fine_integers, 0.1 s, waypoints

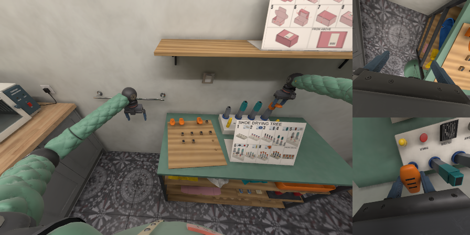R 921 -714 1049, 0 1 -100, -1 100 1, 44. L 759 328 1006, 0 0 -100, 6 -100 0, 110. Base. Camera 148 3 1635, 71 5 -70, 6 -100 0
92096,-71394,104894,228,-31382,-83,4388,75923,32833,100646,31402,942,-44,11000,0,0,0

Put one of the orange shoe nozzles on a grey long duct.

92172,-71367,103980,231,-31386,-82,3586,75923,32836,100646,31379,880,-40,11000,-9,-22,0
